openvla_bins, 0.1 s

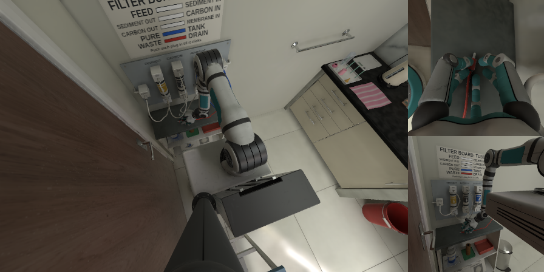R -172 -134 1097, -69 13 71, 39 -76 52, 29, tips 0 -22 146, 21 -7 147, 13 18 147, -13 18 146, -21 -7 146. Base. Camera 1013, 0 -36 -93

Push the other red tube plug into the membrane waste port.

127 129 130 128 128 128 48 128 128 128 128 128 128 128 128 128 128 128 128 128 128 128 128 128 128
